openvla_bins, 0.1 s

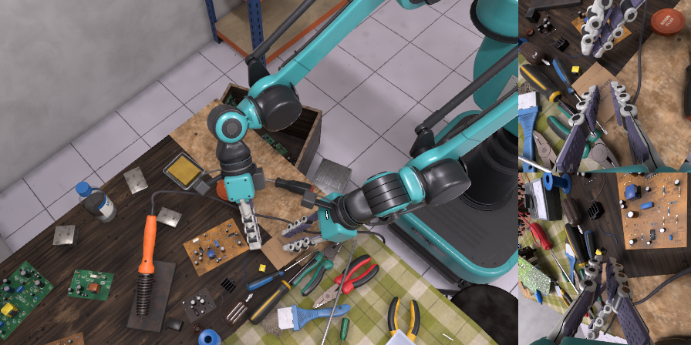R -10 139 978, 20 90 38, 5 -39 92, 7. L 69 142 989, -59 41 70, -5 -88 47, 20. Camera 987, -8 -46 -88

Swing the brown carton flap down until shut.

128 128 128 128 128 128 18 127 127 129 128 128 128 43
